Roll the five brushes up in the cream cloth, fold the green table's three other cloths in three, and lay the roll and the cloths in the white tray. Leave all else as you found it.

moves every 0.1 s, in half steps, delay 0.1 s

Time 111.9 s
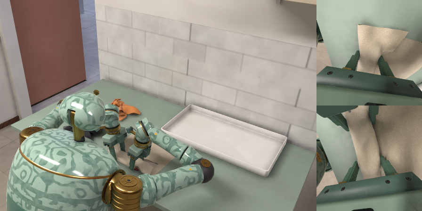C530 R481740534483598512558500581061e546704483 L462739546517598488559500581053e394703592

hold
hold
hold
hold
hold
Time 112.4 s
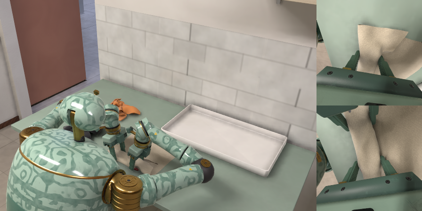C530 R481740534483598512558500581061e546704483 L462739546517598488559500581053e394703592

hold
hold
hold
hold
hold
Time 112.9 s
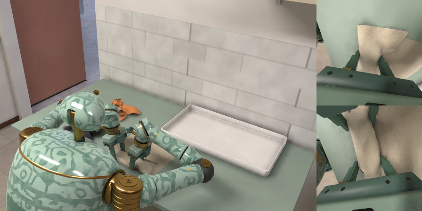C530 R481740534483598512558500581062e546704483 L462739546517598488559500581053e394703592

hold
hold
hold
hold
hold
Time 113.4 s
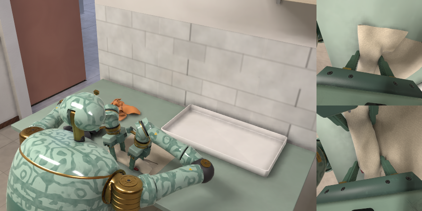C530 R481740534483598512558500581061e546704483 L462739546517598488559500581053e394703592

hold
hold
hold
hold
hold
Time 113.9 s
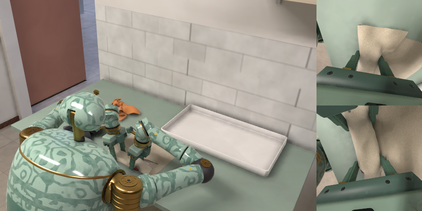C530 R481740534483598512558500581061e546704483 L462739546517598488559500581053e394703592

hold
hold
hold
hold
hold
hold
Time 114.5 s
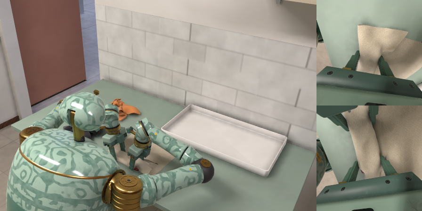C530 R481740534483598512558500581061e546704483 L462739546517598488559500581053e394703592

hold
hold
hold
R498498499501502498510 L498500499500500500510
R498498499501502498507 L500500497500498500508
hold
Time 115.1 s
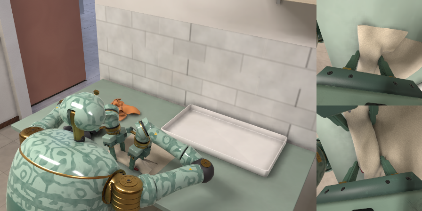C530 R481740534483598512558500581064e546704483 L462739546517598488559500581055e394703592

R497498498500502500506 L500500497500500500504
R495496496 L498498499
R495494496500500500505 L498494499498500499504
R498492496 L498490499
R498490496 L498490499
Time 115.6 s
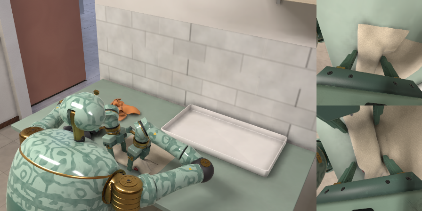C530 R480739534483598512559500581080e545704483 L462739546517598487559500581070e393703592

R501482496 L497482500
R504474495 L496472502
R505468494 L495466504
R506466495500500500503 L492464504500500500503
R504476495 L493478502
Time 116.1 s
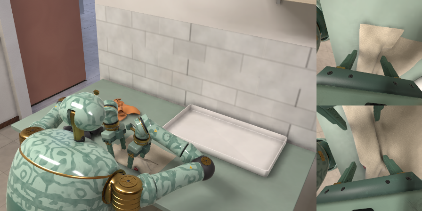C530 R481733532483598513559500581080e546699483 L461733546517598487559500581070e393699592

L497492500
hold
hold
hold
hold
R502498497501492498496
